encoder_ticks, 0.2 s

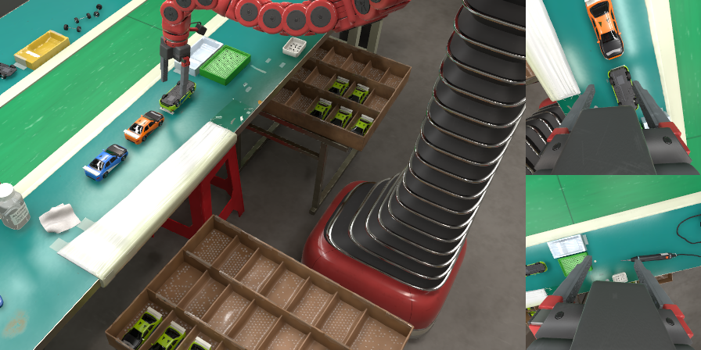R joints -59 26 37 11 11 -39 12, 673 -121 1047, 16 -7 -98, -32 -95 2, 80. L joints -27 17 28 11 25 -34 64, 644 316 846, 4 15 -99, 97 -24 0, 71. Torso joints 717. Camera -217 1321 1945, 32 -58 -75, -86 -52 3
1371,2342,2468,2168,2177,1602,2183,80,1746,2237,2361,2176,2334,1660,2771,71,717

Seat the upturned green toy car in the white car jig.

1372,2342,2467,2168,2176,1601,2183,80,1711,2285,2314,2119,2146,1698,2914,71,717
